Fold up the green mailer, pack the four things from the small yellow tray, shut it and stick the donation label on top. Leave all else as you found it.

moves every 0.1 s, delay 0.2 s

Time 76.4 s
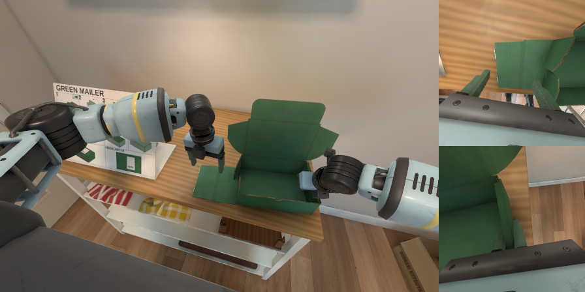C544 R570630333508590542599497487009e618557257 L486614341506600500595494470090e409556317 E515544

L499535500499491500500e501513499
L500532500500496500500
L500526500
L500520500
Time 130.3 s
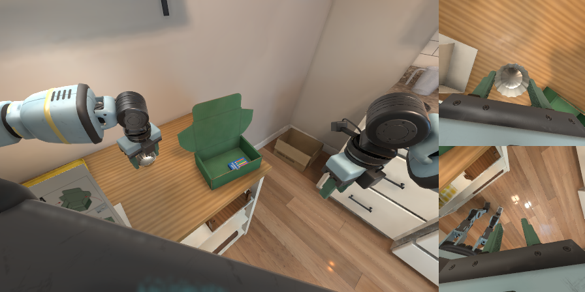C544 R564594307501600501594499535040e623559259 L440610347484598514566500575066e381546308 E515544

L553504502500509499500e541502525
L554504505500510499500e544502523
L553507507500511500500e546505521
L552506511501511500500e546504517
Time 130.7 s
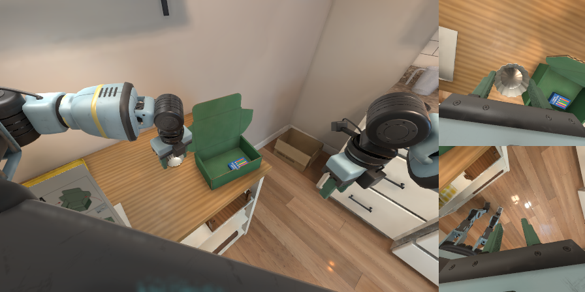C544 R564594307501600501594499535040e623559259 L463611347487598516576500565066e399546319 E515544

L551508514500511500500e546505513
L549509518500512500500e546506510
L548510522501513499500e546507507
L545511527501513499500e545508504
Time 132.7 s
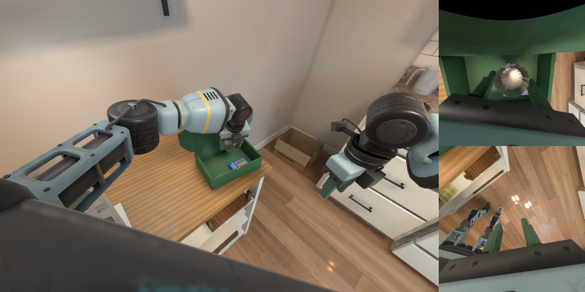C544 R564595307501600500594499535040e623559259 L507631380495598519597500525066e451562324 E515544

L501526500
L500517500
hold
L500501500500500500510
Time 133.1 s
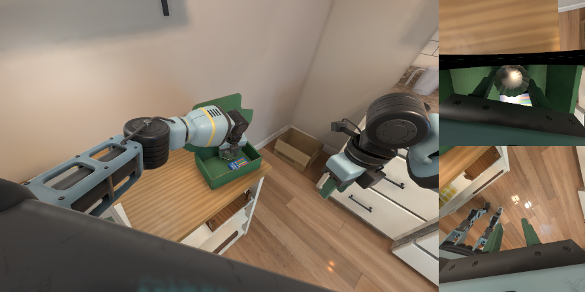C544 R564594307501600501594499535040e622559259 L507645381495598520597500525066e454568321 E515544

L500501500500500500509
hold
hold
hold
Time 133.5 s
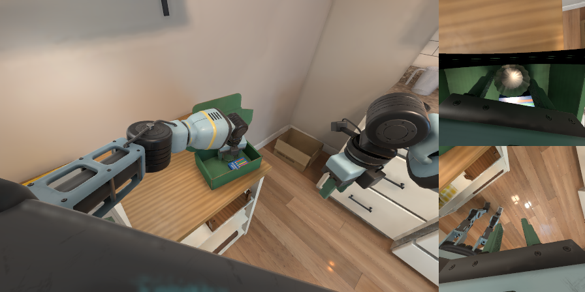C544 R564595307501600500594499535040e622559259 L507645381495598520597500525075e455569321 E515544

hold
L500487500e494489505
L500473500
L499465500
L500464499
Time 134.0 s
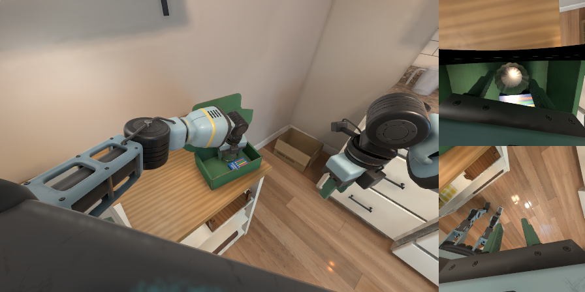C544 R564594306501600500594499535040e622559259 L507639381495598520597500525075e452564323 E515544

L501463500
L498465498
L485477487499496500500e473482506
L470489475499492500500
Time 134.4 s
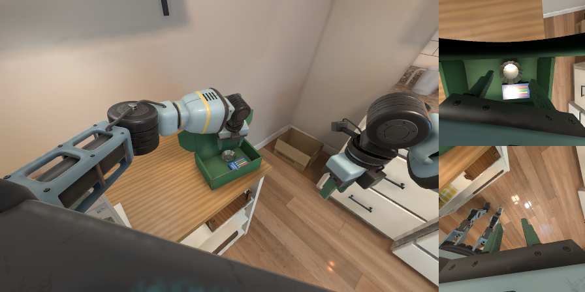C544 R564594307501600501594499535040e622559259 L507623380495598520597499525075e447556325 E515544

L461495468499491500500
L458495466499490500500
L456494468499489500500
L454493471499489500500e451492492
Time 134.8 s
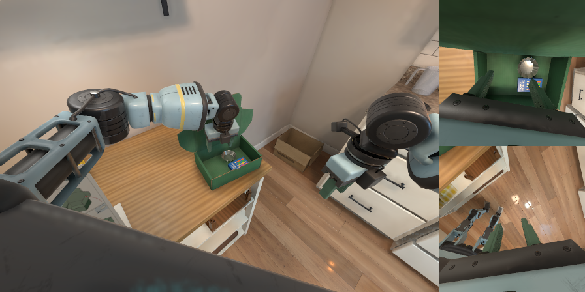C544 R564594307501600500594499535040e623559259 L492619368493598519593499537075e426552326 E515544

L452493474499488500500e452492489
L450493477499488500500e452494485
L448493481498488500500e453495482
L448492484498488500500e455495479
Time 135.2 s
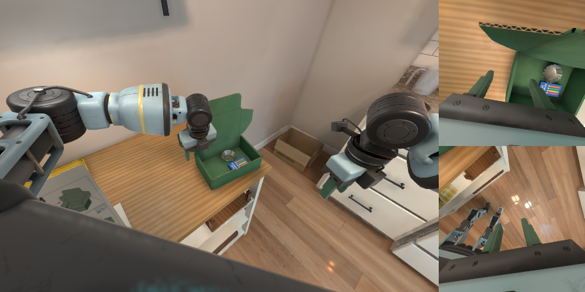C544 R564594307501600500594499535040e622559259 L471616357490598517585499553075e404549321 E515544

L447494487499489500500e456496476
L447493491499489500500
L446493494499489500500
L446494496499489500500
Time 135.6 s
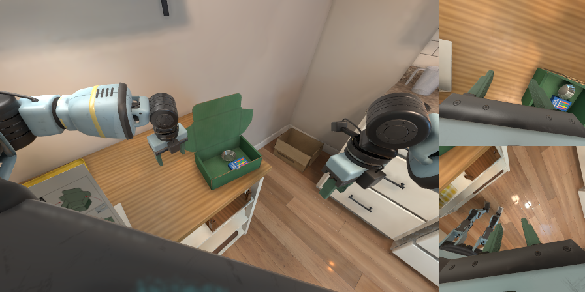C544 R564594307501600500594499535040e623559259 L448612352488598514575499567075e384547311 E515544

L446495497499489500500
L447496498499489500500
L446498500500490500500
L446499501500491500500
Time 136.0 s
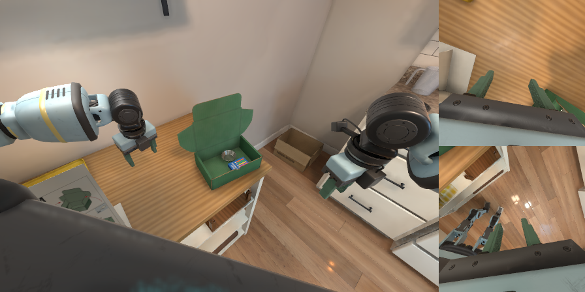C544 R564594307501600501594499535040e623559259 L424610350487598511562500578075e370547297 E515544

L446500500500491500500
L446502500500490500500
L447504499500491500500
L447505497499491500500
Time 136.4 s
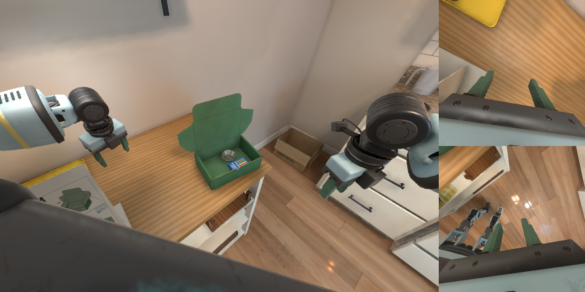C544 R564594307501600501594499535040e623559259 L400610351486599509550499586075e361547284 E515544

L447507494500491500500
L448509493500492500500
L448512489500493500500
L450514487500493500497
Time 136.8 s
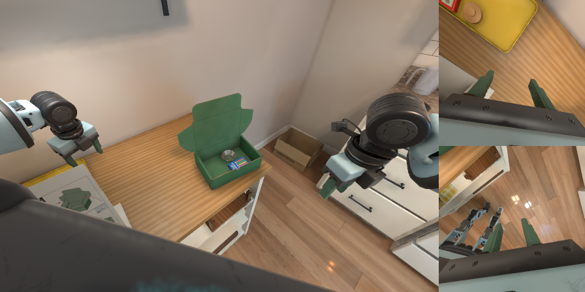C544 R564594307501600501594499535040e623559259 L376613349485599506539500592075e356548274 E515544

L451515484500493500500
Re500501500 L453517481500494500500e494503479
L455519477500494500500
L457520476500494500500
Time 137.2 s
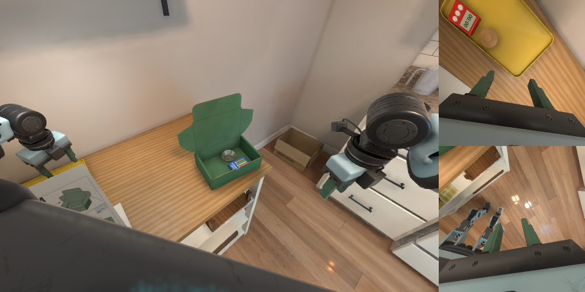C544 R564594307501600501594499535040e622559259 L354620342485599504529500596072e352548264 E515544

L459520474500495500500
L464518476500496500500
L477512484500497500500
L491504494
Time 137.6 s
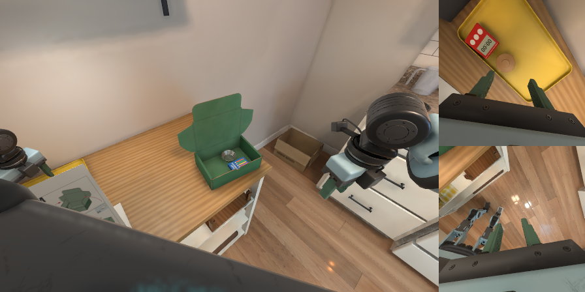C544 R564594307501600501594499535040e622559259 L336629331485599503521500598072e351548256 E515544

hold
hold
L501513500500500500493
L501526500
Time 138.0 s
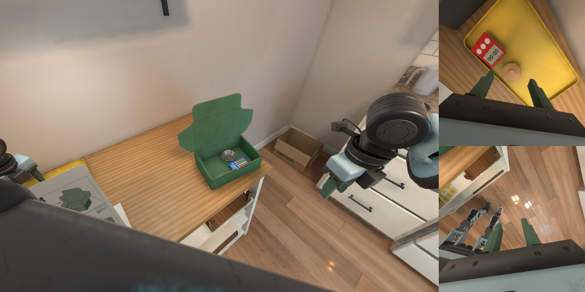C544 R564594307501600500594499535040e622559259 L334630329485599503520500598072e351548255 E515544

L500528501
L500523501
L500518500
L500515499
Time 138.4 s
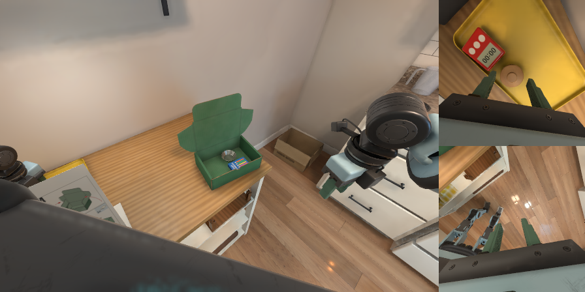C544 R564594307501600500594499535040e622559259 L334641330485599503520500598065e352549260 E515544

L500509499
hold
L500500500500500501500
L500500500500500501493
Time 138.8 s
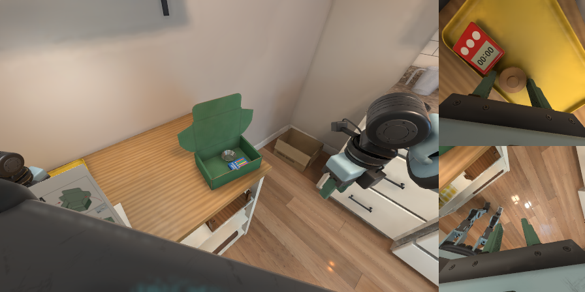C544 R564594307501600501594499535040e622559259 L334645329486599503520500598065e352549263 E515544

hold
L500500500500500500493
L500500500500500500493
L500500500500500500493
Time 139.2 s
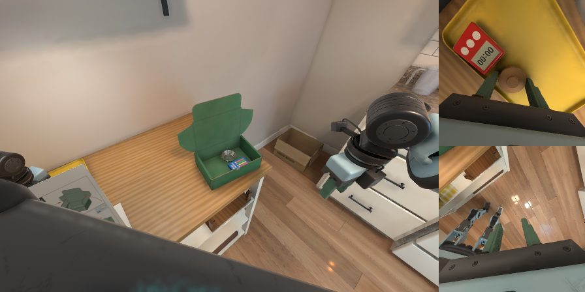C544 R564594307501600501594499535040e622559259 L334645330485599503520500598056e352549263 E515544

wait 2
L500500500500500500493
L500498500
L501488500
L501477500
L500469500
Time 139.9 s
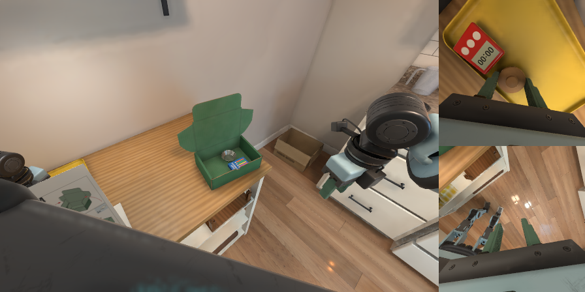C544 R564594307501600500594499535040e622559259 L334643329485599503520500598054e352549261 E515544

L500468500e497501486
L500480500
L500493501
hold
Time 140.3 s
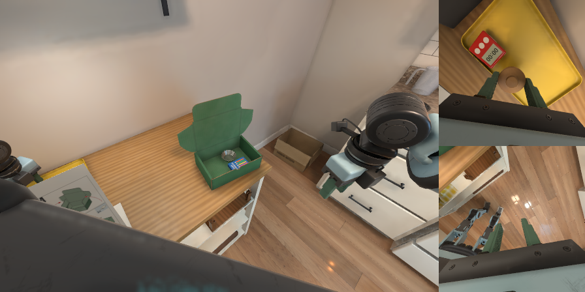C544 R564594307501600501594499535040e622559259 L334631330485599504520500598054e351549256 E515544

hold
L518494511500501499500
L536488522
L544486526500502500500
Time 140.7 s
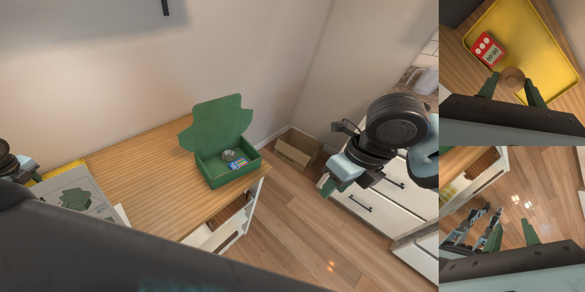C544 R564594307501600500594499535040e623559259 L337630332485599504521500598054e351549257 E515544

L544486524500502501500
L545485520500502500500
L547486517500503500500
L549486513500503500500
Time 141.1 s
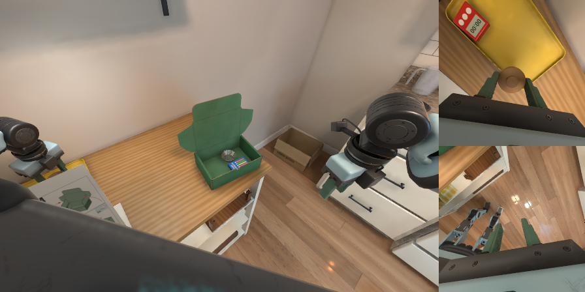C544 R564594307501600500594499535040e622559259 L357623342485599504523500597054e353548265 E515544

L550486511500504500500
L550487508500505500500
L550488506500505500500
L550489504500505500500
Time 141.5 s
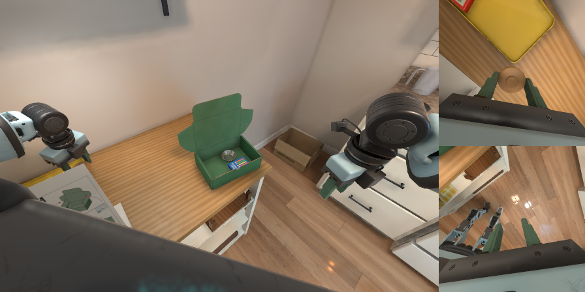C544 R564594307501600500594499535040e622559259 L379617346485599505529500596054e356548274 E515544

L551490502499505500500
L551491500500506500500e513496525
L551491500500507499500
L551491499500507499500
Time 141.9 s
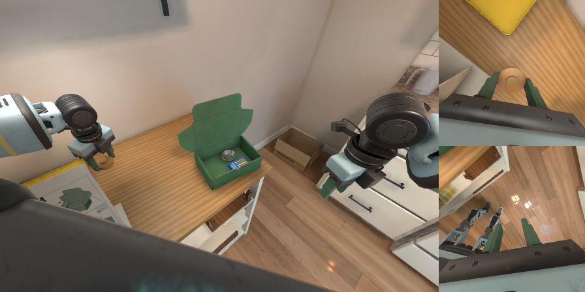C544 R564594307501600500594499535040e622559259 L401613347485599506537500593054e361547284 E515544

L552494498500507500500
L552496499500508500500
L552496499500508500500e527495531
L552498499500509500500
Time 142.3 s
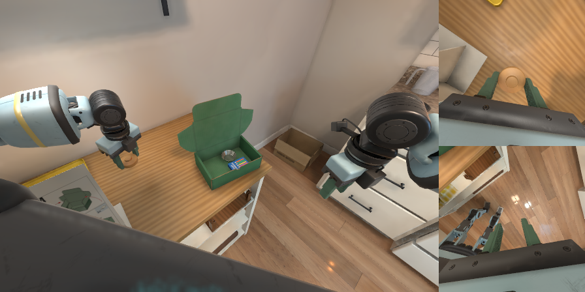C544 R564594307501600501594499535040e622559259 L424610346486599508547500588054e369546297 E515544

L552499501500509500500
L552502502500510500500
L552503504500511500500
L551505505501511500500e540499526
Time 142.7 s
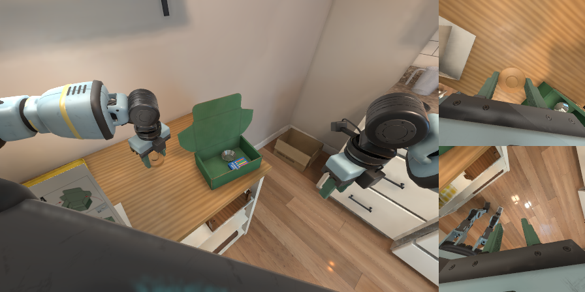C544 R564595307501600500594499535040e622559259 L447610347487599510559500581054e384546311 E515544

L551507507501511500500e542499524
L550509511501512500500e544503521
L549511514500512500500
L548513516500513500500
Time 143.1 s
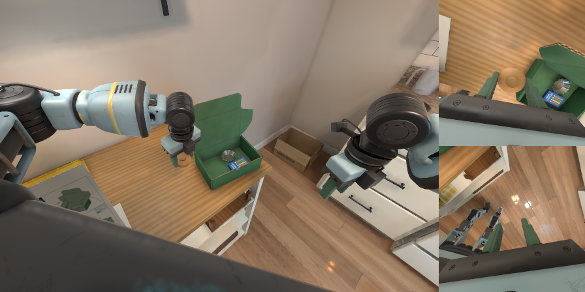C544 R564594306501600500594499535040e622559259 L470612349488598513572500569054e403546321 E515544

L546516518501513500500
L541516520501512499500
L535514519501511499500
L520508512
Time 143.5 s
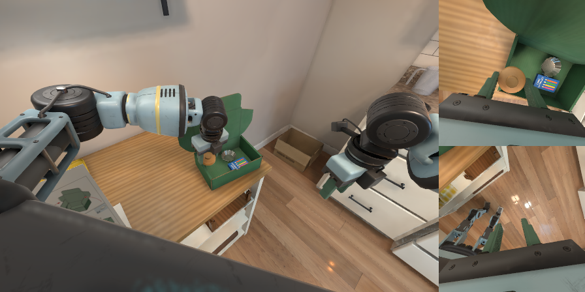C544 R564594306501600500594499535040e622559259 L490619357490598514584500554054e422551326 E515544

L506503504501502500500
hold
hold
hold
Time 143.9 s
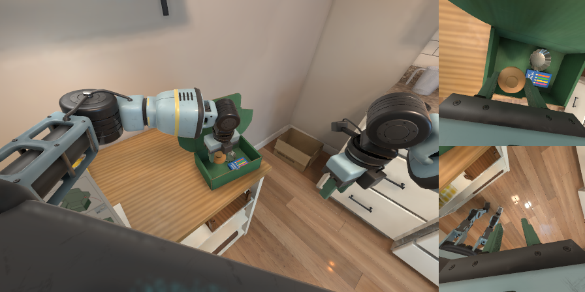C544 R564594306501600501594499535040e622559259 L496621360491598516587500549054e428552326 E515544

hold
L491503516e498499499
L482509531e498502499
L484523528e500511499
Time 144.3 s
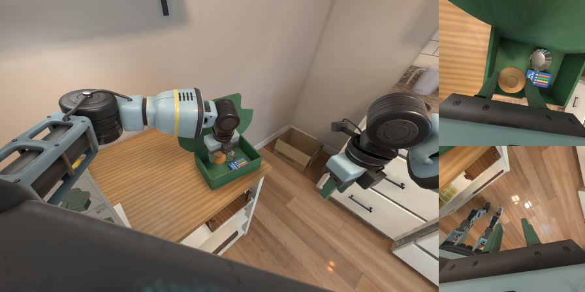C544 R564594307501600501594499535040e622559259 L494622362491598516587500549054e427552327 E515544

L490538517e504520499
L496541508e506521498
L499535502
L499528500
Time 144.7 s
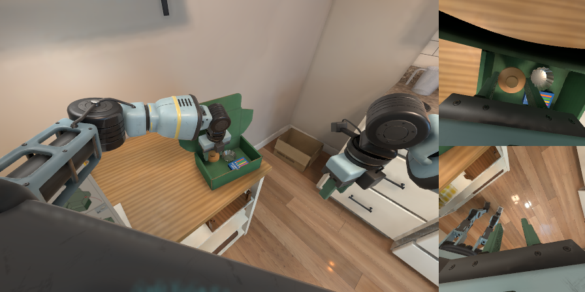C544 R564594306501600500594499535040e622559259 L489635371491598516587500549054e429559326 E515544

L499523499
L500512500
L501504500500500500511
hold
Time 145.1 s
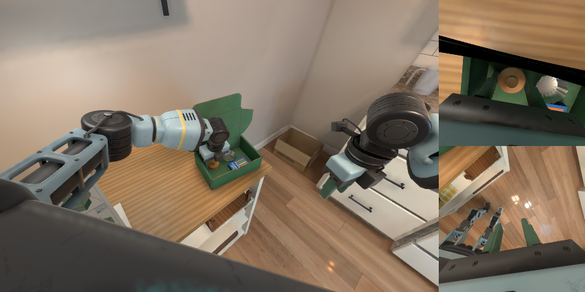C544 R564594306501600501594499535040e622559259 L489645371491598516587500549054e431565325 E515544

hold
hold
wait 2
L500486500
L500473500
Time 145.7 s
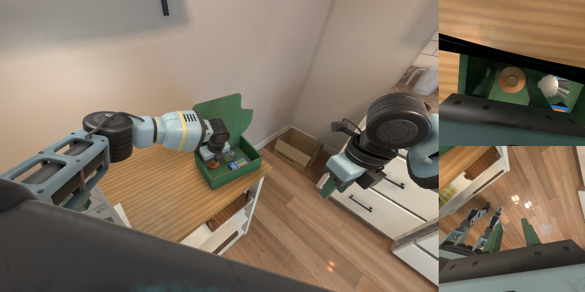C544 R564594307501600500594499535040e622559259 L489645371491598516587500549065e431565325 E515544

L500465500
L500464499e494479503
L500463500e495477502
L498464498
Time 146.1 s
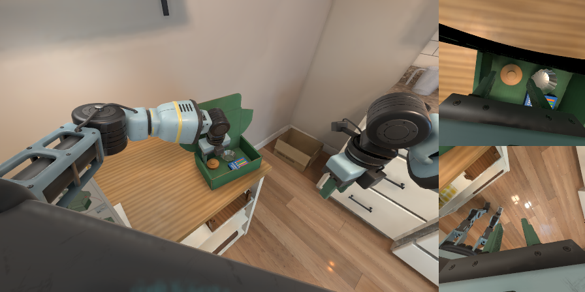C544 R564594307501600501594499535040e622559259 L489631371491598516587499549065e428557326 E515544

L485472485498498499500
L470480472497495499500
L462483469498495499500
L459485471498495498500e452489488
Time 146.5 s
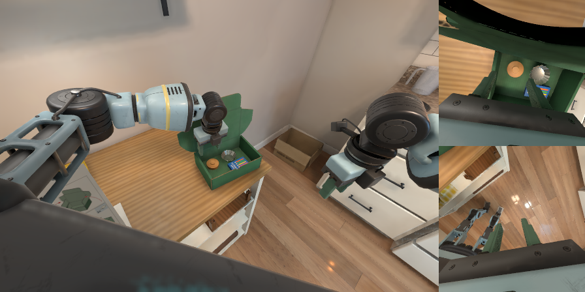C544 R564595307501600500594499535040e622559259 L482619365492599514585500552065e417550325 E515544

L456488475497495498500
L453489480497495499500
L451490485497496499500
L449493489497496499500
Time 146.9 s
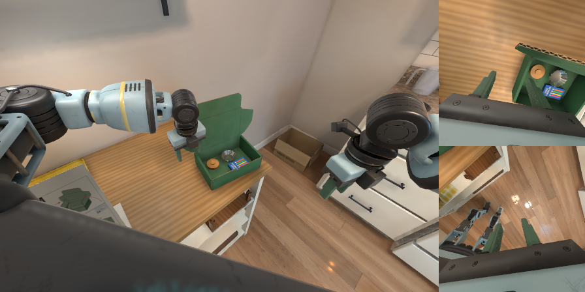C544 R564594306501600501594499535040e622559259 L463612354493599511581499558065e396547318 E515544

L448495492498496499500
L448496495498496499500e463497470
L448498497498497499500e467497470
L449498499498497499500e470499470
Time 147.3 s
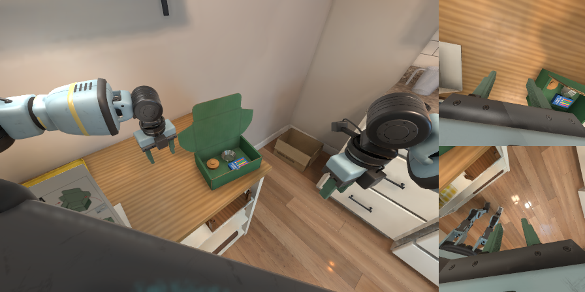C544 R564594307501600500594499535040e622559259 L441610351494600508578499563065e378546306 E515544

L448501499498497499500e474502471
L448500501499497499500e476501470
L448502501499497500500
L448503501499497500500
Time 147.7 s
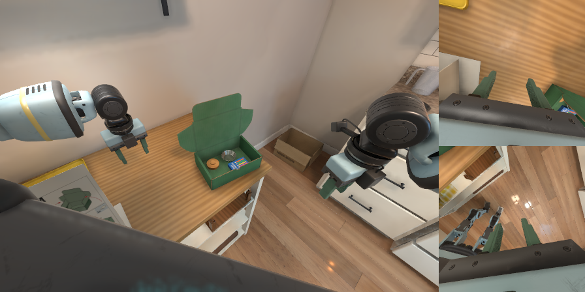C544 R564594307501600501594499535040e622559259 L417610351496600505575499566065e366546292 E515544

L448503502499498499500
L449504502499498499500
L449505501499497500500
L448506500
